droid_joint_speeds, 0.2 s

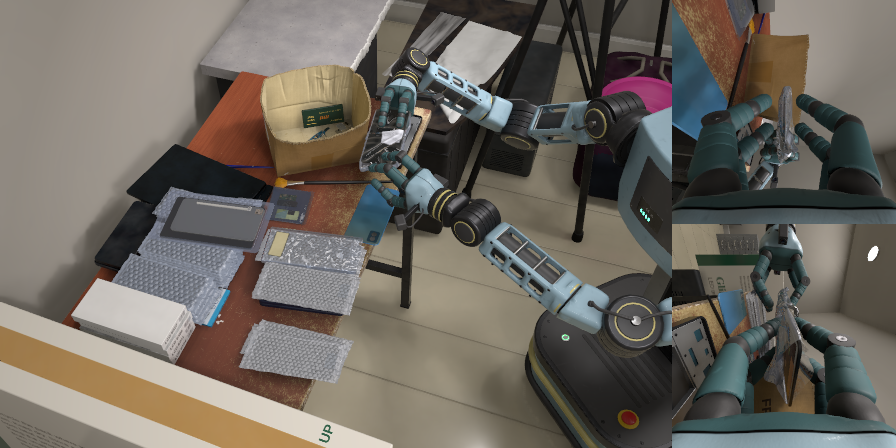R joints 7 46 39 89 125 -82 -58, 473 -430 95, 62 78 9, -5 -7 100, 3, tips 19 -6 132, 19 13 132, -19 11 132, -19 -9 131. L joints 79 -13 -73 60 -115 15 9, 546 -325 97, 38 -92 -7, 9 -4 100, 24, tips 19 20 131, 19 -20 131, -19 -20 131, -19 21 131. Torso joints 368. Camera 990 575 1127, -23 -61 -76, -91 41 -5

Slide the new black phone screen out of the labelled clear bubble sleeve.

[0.00, 0.00, 0.00, 0.00, 0.00, 0.00, 0.00, 1.00, 0.000, 0.000, 0.000, 0.000, 0.000, 0.000, 0.000, 0.000, 0.000, 0.000, 0.000, 0.000, 0.00, 0.00, 0.00, 0.00, 0.00, 0.00, 0.00, 0.78, 0.000, 0.000, 0.000, 0.000, 0.000, 0.000, 0.000, 0.000, 0.000, 0.000, 0.000, 0.000, 0.000]
